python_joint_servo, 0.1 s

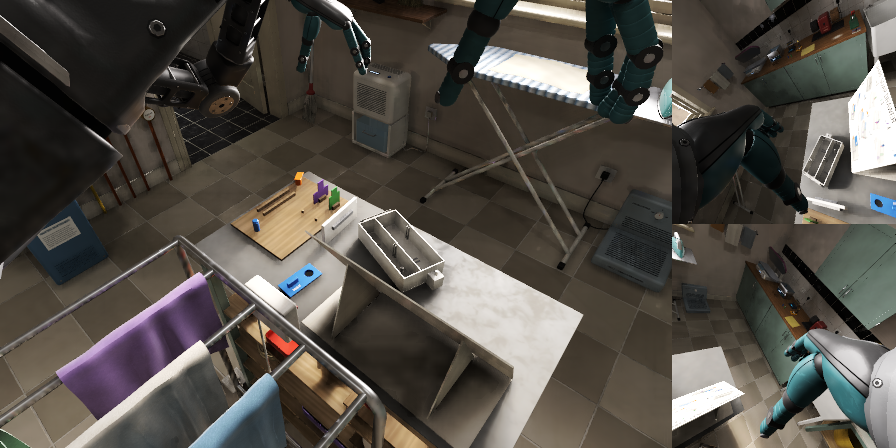R joints 111 13 -76 61 -109 91 -134, 657 -44 662, 0 0 -100, 100 0 0, 96, tips 15 -12 123, 21 106 124, 4 106 125, -13 107 122. L joints 28 49 14 124 56 -113 19, 451 402 502, 0 0 -100, -100 0 0, 96, tips 15 12 123, 21 -106 124, 4 -106 125, -13 -107 122. Torso joints 543. Base. Camera 545 -357 806, -9 73 -68, 99 10 -3
right.servo_j([1.937, 0.221, -1.323, 1.057, -1.897, 1.591, -2.343])
right.gripper.move(0.096)
right.move_thumb(0.015, -0.012, 0.123)
right.move_index(0.021, 0.106, 0.124)
right.move_middle(0.004, 0.106, 0.125)
right.move_ring(-0.013, 0.107, 0.122)
left.servo_j([0.486, 0.863, 0.246, 2.167, 0.980, -1.968, 0.326])
left.gripper.move(0.096)
left.move_thumb(0.015, 0.012, 0.123)
left.move_index(0.021, -0.106, 0.124)
left.move_middle(0.004, -0.106, 0.125)
left.move_ring(-0.013, -0.107, 0.122)
torso.move(0.543)
base.move(0.000, 0.000, 0.000)

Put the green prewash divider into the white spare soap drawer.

right.servo_j([1.938, 0.219, -1.323, 1.053, -1.897, 1.592, -2.346])
left.servo_j([0.484, 0.862, 0.249, 2.168, 0.979, -1.966, 0.325])
base.move(-0.024, 0.017, -0.097)
